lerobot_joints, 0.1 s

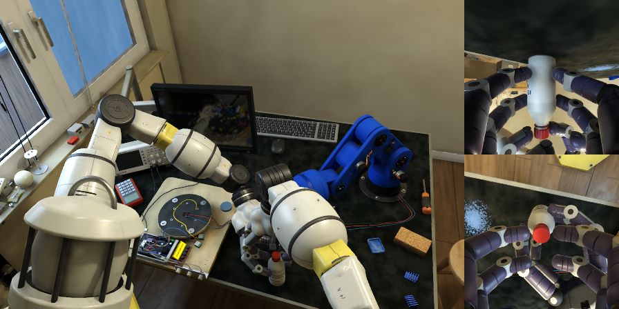R joints 109 -9 -99 74 -69 84 119, 604 220 129, 0 0 -100, -79 62 0, 36, tips 29 -31 211, 29 31 210, -29 31 211, -29 -31 210. L joints -56 129 30 110 5 44 -24, 587 209 65, -9 -87 -49, 99 -10 1, 34, tips 29 30 233, 29 -30 233, -29 -35 234, -29 36 233. Torso joints 480. Camera 223 -358 1202, 31 67 -67, 86 -49 -10
{"right_j1.pos": 109.1, "right_j2.pos": -9.2, "right_j3.pos": -99.0, "right_j4.pos": 74.1, "right_j5.pos": -68.9, "right_j6.pos": 84.0, "right_j7.pos": 118.7, "right_grip.pos": 18, "right_thumb_x.pos": 29.3, "right_thumb_y.pos": -30.8, "right_thumb_z.pos": 210.7, "right_index_x.pos": 29.5, "right_index_y.pos": 30.9, "right_index_z.pos": 210.4, "right_middle_x.pos": -29.5, "right_middle_y.pos": 30.7, "right_middle_z.pos": 210.5, "right_ring_x.pos": -29.5, "right_ring_y.pos": -30.8, "right_ring_z.pos": 210.3, "left_j1.pos": -56.4, "left_j2.pos": 128.8, "left_j3.pos": 29.9, "left_j4.pos": 109.7, "left_j5.pos": 5.3, "left_j6.pos": 43.6, "left_j7.pos": -24.5, "left_grip.pos": 17, "left_thumb_x.pos": 29.4, "left_thumb_y.pos": 30.4, "left_thumb_z.pos": 233.2, "left_index_x.pos": 29.5, "left_index_y.pos": -29.6, "left_index_z.pos": 232.9, "left_middle_x.pos": -29.5, "left_middle_y.pos": -35.0, "left_middle_z.pos": 233.8, "left_ring_x.pos": -29.5, "left_ring_y.pos": 36.0, "left_ring_z.pos": 233.5, "t1.pos": 480.5}

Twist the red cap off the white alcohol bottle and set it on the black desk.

{"right_j1.pos": 109.4, "right_j2.pos": -9.1, "right_j3.pos": -99.6, "right_j4.pos": 73.9, "right_j5.pos": -68.4, "right_j6.pos": 83.6, "right_j7.pos": 124.5, "right_grip.pos": 18, "right_thumb_x.pos": 29.3, "right_thumb_y.pos": -30.8, "right_thumb_z.pos": 211.0, "right_index_x.pos": 29.5, "right_index_y.pos": 31.1, "right_index_z.pos": 210.5, "right_middle_x.pos": -29.5, "right_middle_y.pos": 30.8, "right_middle_z.pos": 210.0, "right_ring_x.pos": -29.5, "right_ring_y.pos": -30.9, "right_ring_z.pos": 210.2, "left_j1.pos": -58.1, "left_j2.pos": 128.9, "left_j3.pos": 30.4, "left_j4.pos": 109.0, "left_j5.pos": 5.4, "left_j6.pos": 43.6, "left_j7.pos": -25.4, "left_grip.pos": 10, "left_thumb_x.pos": 29.5, "left_thumb_y.pos": 4.2, "left_thumb_z.pos": 222.6, "left_index_x.pos": 29.5, "left_index_y.pos": 7.1, "left_index_z.pos": 216.9, "left_middle_x.pos": -29.5, "left_middle_y.pos": 6.2, "left_middle_z.pos": 217.7, "left_ring_x.pos": -29.5, "left_ring_y.pos": -4.7, "left_ring_z.pos": 217.6, "t1.pos": 479.6}
